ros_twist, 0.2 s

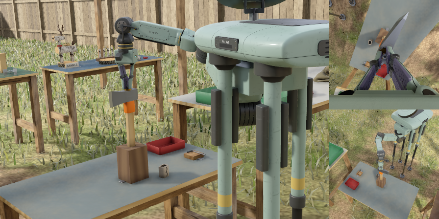R 769 221 422, 0 1 -100, 68 73 1, 10. Base. Camera -1097 818 784, 90 -37 -24, -39 -92 -4

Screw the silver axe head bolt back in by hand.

twist: {linear: {x: -0.002, y: 0.000, z: -0.003}, angular: {x: 0.02, y: 0.03, z: -2.02}}
gripper: {position: 0.000}
cmd_vel: {linear: {x: 0.000, y: 0.000}, angular: {z: 0.00}}
